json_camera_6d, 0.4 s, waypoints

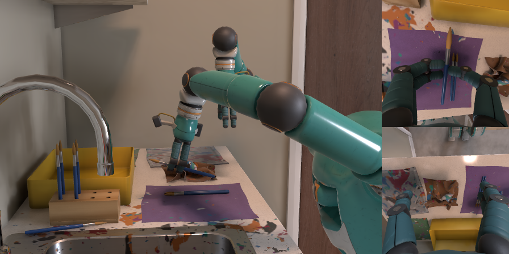R 102 -25 1407, 1 98 18, 11 18 -98, 126, tips 0 -75 146, 12 74 147, -12 74 147. L -45 107 1201, -26 92 28, -8 -31 95, 5, tips 0 12 129, 12 -9 130, -12 -10 131. Base. Camera 412, -1 -98 -18
{"right": {"position": [0.102, -0.025, 1.407], "rotation": [0.994, -0.034, 0.105, 0.109, 0.181, -0.977], "gripper": 0.126, "thumb": [0.000, -0.075, 0.146], "index": [0.012, 0.074, 0.147], "middle": [-0.012, 0.074, 0.147]}, "left": {"position": [-0.045, 0.107, 1.201], "rotation": [-0.963, -0.224, -0.153, -0.078, -0.313, 0.947], "gripper": 0.005, "thumb": [0.000, 0.012, 0.129], "index": [0.012, -0.009, 0.130], "middle": [-0.012, -0.010, 0.131]}, "base": [0.000, 0.000, 0.000]}

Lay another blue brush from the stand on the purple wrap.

{"right": {"position": [0.102, -0.025, 1.407], "rotation": [0.994, -0.034, 0.105, 0.109, 0.181, -0.977], "gripper": 0.126, "thumb": [0.000, -0.075, 0.146], "index": [0.012, 0.074, 0.147], "middle": [-0.012, 0.074, 0.147]}, "left": {"position": [-0.021, 0.133, 1.225], "rotation": [-0.994, -0.047, -0.103, -0.081, -0.339, 0.937], "gripper": 0.000, "thumb": [0.000, 0.011, 0.128], "index": [0.012, -0.007, 0.129], "middle": [-0.012, -0.008, 0.130]}, "base": [0.000, 0.000, 0.000]}
